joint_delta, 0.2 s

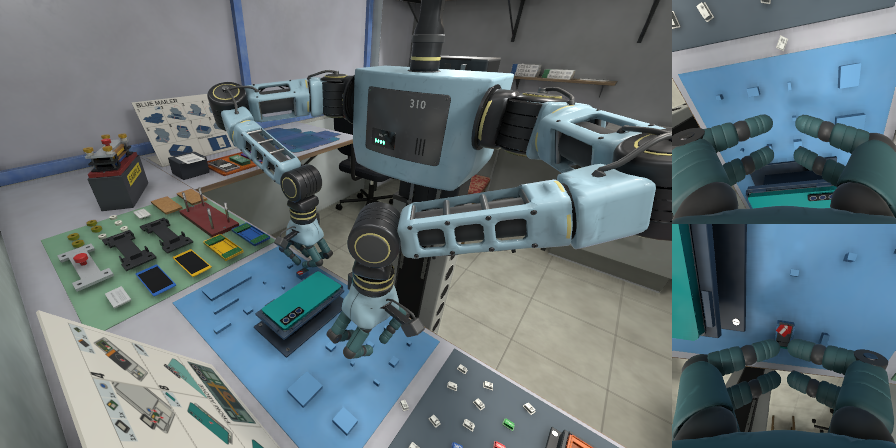R joints 89 38 -116 126 -107 70 -9, 326 -104 25, -1 0 -100, 17 -99 0, 6, tips 18 -11 109, 19 11 109, -19 11 109, -19 -11 109. L joints 95 45 -112 109 -92 72 54, 435 167 66, -1 0 -100, 99 -17 -1, 19, tips 19 18 110, 19 -18 109, -19 -18 109, -19 18 109. Torso joints 712. Base. Camera 725 354 506, -64 -57 -52, -67 74 0

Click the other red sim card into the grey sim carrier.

R519499481493511487311499t500501500i500500500m500500500r500500500 L498499499499498498500501t500500500i500500500m500500500r500500500 T502 B500500500
